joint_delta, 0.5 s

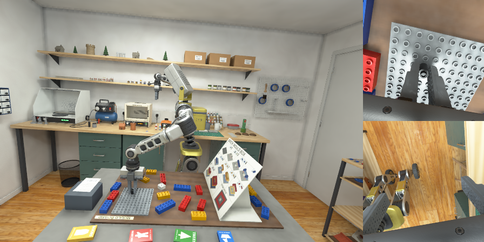R joints 9 127 19 105 -46 104 -156, 297 -358 1283, 0 0 -100, 0 -100 0, 110. L joints 75 90 -106 96 -93 60 -85, 313 512 858, 0 0 -100, -100 2 0, 14. Torso joints 470. Base. Camera 135 1286 1379, -6 -98 -18, -100 5 7

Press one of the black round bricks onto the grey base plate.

R499501501499501500500500 L495498497497501492498486
